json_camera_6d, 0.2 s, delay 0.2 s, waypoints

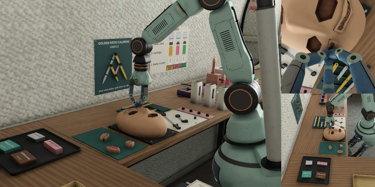R -4 46 1274, -3 97 25, -62 -22 76, 0, tips 0 -3 144, 4 5 145, -5 4 146. Camera 466, 3 -97 -26
{"arm": {"position": [-0.004, 0.046, 1.274], "rotation": [-0.786, 0.128, -0.605, -0.617, -0.215, 0.757], "gripper": 0.000, "thumb": [0.000, -0.003, 0.144], "index": [0.004, 0.005, 0.145], "middle": [-0.005, 0.004, 0.146]}}

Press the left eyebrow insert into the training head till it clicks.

{"arm": {"position": [-0.008, 0.040, 1.274], "rotation": [-0.788, 0.135, -0.601, -0.615, -0.217, 0.758], "gripper": 0.057, "thumb": [0.000, 0.031, 0.116], "index": [-0.034, -0.019, 0.100], "middle": [0.035, -0.021, 0.097]}}
